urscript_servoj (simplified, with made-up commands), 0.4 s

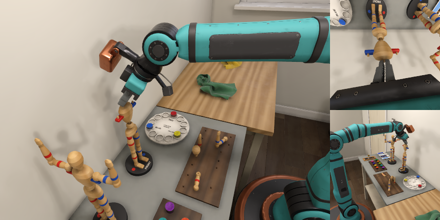R joints -17 -7 99 2 50 -3, 694 203 323, 58 21 -79, -34 94 0, 5. Camera 324 562 679, 41 -66 -63, -88 -48 -7
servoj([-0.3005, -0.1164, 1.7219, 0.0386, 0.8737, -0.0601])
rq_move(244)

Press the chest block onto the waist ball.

servoj([-0.3000, -0.1194, 1.7281, 0.0391, 0.8705, -0.0609])
rq_move(255)
